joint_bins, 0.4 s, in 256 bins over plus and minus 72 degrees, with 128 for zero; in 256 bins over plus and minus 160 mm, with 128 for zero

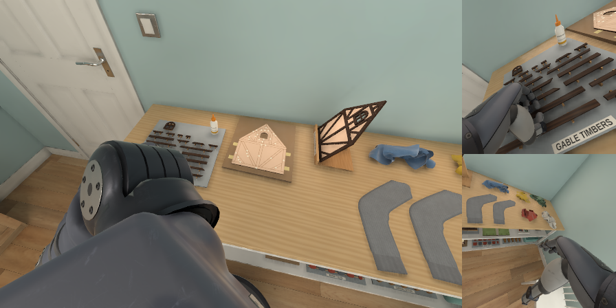R joints 70 122 -48 121 109 -69 6, 324 -487 409, 0 0 -100, 100 0 0, 96, tips 15 -12 123, 21 106 124, 4 106 125, -13 107 122, -28 104 102. L joints -43 15 68 96 69 -55 -21, 125 645 12, 17 -10 -98, -73 -68 -6, 1, tips 17 -34 106, 18 -57 108, 6 -44 71, -10 -40 63, -21 -39 57. Torso joints 745. Base. Head 55 50. Camera 94 63 652, 37 52 -77, 82 -58 0

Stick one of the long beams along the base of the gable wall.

128 128 128 128 128 128 128 255 128 128 128 128 128 128 128 128 128 128 128 128 128 128 128 127 128 128 130 127 127 130 0 128 128 128 128 128 128 128 128 127 128 128 128 128 127 127 128 128 128 128 128 128
